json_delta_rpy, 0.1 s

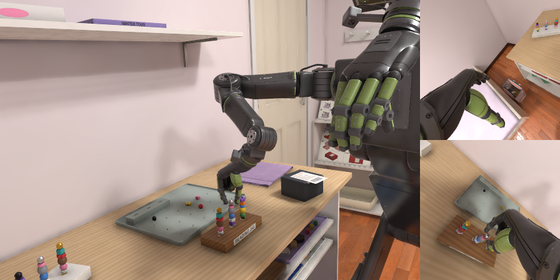R 414 -256 115, 0 0 -100, 33 -94 0, 5, tips 7 32 125, 23 61 127, 7 44 71, -10 41 63, -21 41 57. L 509 228 403, 0 0 -100, -100 0 0, 96, tips 15 12 123, 21 -106 124, 4 -106 125, -13 -107 122, -28 -104 102. Base. Camera 934 502 511, -51 -83 -22, -84 53 -7

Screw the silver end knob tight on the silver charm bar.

{"right": {"grip": 0.00, "thumb": {"thumb_x": 2.5, "thumb_y": 2.6, "thumb_z": 0.0}, "index": {"index_x": -1.2, "index_y": -2.6, "index_z": -1.1}}}
